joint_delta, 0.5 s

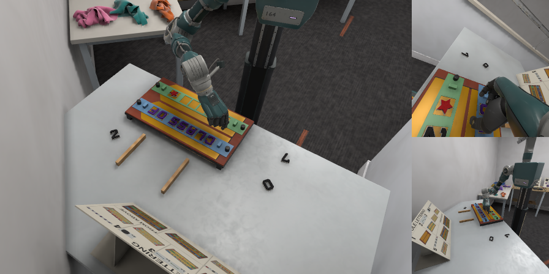R joints -5 36 -9 124 54 -75 -24, 376 -135 59, -5 3 -100, 60 80 -1, 32, tips 15 14 124, 15 79 125, 6 43 74, -10 40 66, -21 39 60. Torso joints 856. Base. Camera 1084 -85 886, -60 -7 -79, -20 98 6

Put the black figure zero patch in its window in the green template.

R653341355413287468644501t500500500i500500500m500500500r500500500l499500499
